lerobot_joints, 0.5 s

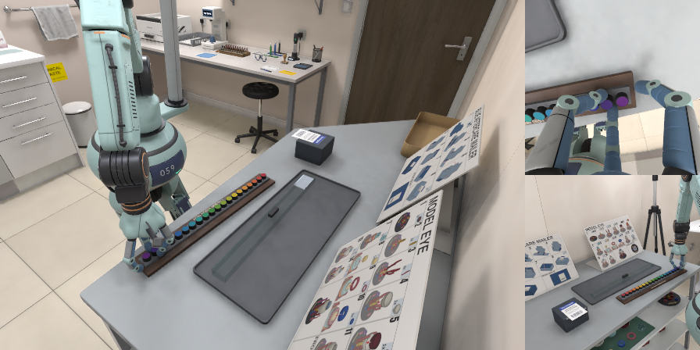R joints 39 36 115 9 25 91, 331 -281 37, 0 1 -100, -75 -67 0, 37, tips 0 -17 147, 39 22 147, -15 9 147. Torso joints 300. Base. Camera 798 -527 604, -44 69 -58, 84 55 2
{"j1.pos": 38.8, "j2.pos": 35.7, "j3.pos": 115.2, "j4.pos": 9.4, "j5.pos": 25.1, "j6.pos": 91.0, "grip.pos": 26, "thumb_x.pos": 0.0, "thumb_y.pos": -17.4, "thumb_z.pos": 147.2, "index_x.pos": 39.0, "index_y.pos": 22.3, "index_z.pos": 146.8, "middle_x.pos": -15.3, "middle_y.pos": 9.2, "middle_z.pos": 147.2, "t1.pos": 299.9, "forward.pos": 0.0, "left.pos": 0.0, "turn_left.pos": 0.0}

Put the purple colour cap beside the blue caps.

{"j1.pos": 38.8, "j2.pos": 35.8, "j3.pos": 115.2, "j4.pos": 9.5, "j5.pos": 25.0, "j6.pos": 91.0, "grip.pos": 27, "thumb_x.pos": 0.0, "thumb_y.pos": -19.0, "thumb_z.pos": 147.2, "index_x.pos": 40.2, "index_y.pos": 22.9, "index_z.pos": 146.8, "middle_x.pos": -16.0, "middle_y.pos": 9.8, "middle_z.pos": 147.2, "t1.pos": 299.9, "forward.pos": -0.1, "left.pos": 0.0, "turn_left.pos": 0.0}
